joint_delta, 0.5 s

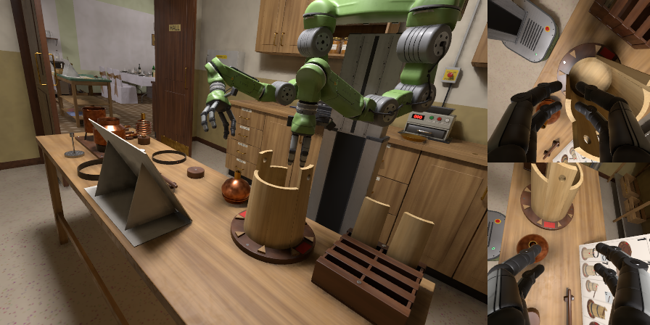R joints 26 -15 74 49 84 -127 23, 542 -251 272, 32 53 -78, 93 -1 37, 83, tips 18 -50 147, 18 50 147, -18 50 147, -18 -50 147. L joints -23 -13 72 54 64 -150 -63, 464 27 236, -3 -2 -100, 86 51 -4, 20, tips 19 18 146, 18 -18 146, -18 -19 147, -18 18 147. Torso joints 777. Base. Camera 1134 391 484, -71 -61 -35, -68 72 11

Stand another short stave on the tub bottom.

R499509474518499501500500t500499501i500500500m500500500r500500500 L665341498707482485165501t500500500i500500500m500500500r500499499 T505 B500500500
